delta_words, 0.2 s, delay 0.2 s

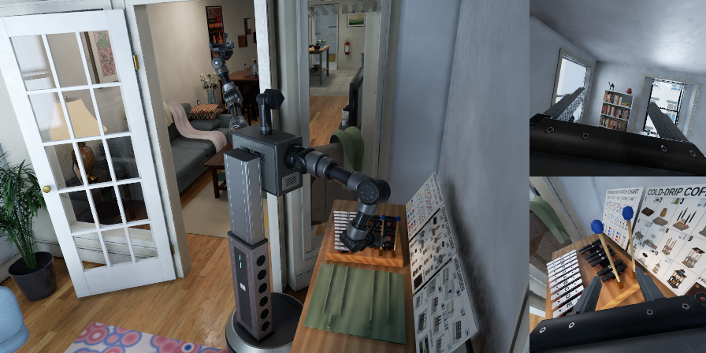R 481 1023 1529, 58 40 71, 77 2 -64, 60. L -265 160 2265, -2 -33 -94, -100 3 1, 110. Base. Camera 1241, -3 40 91, 100 6 0

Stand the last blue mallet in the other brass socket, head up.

R left 15 down 6 near 27 tipnear 9 cw 12 tipleft 9 L right 0 B500500500
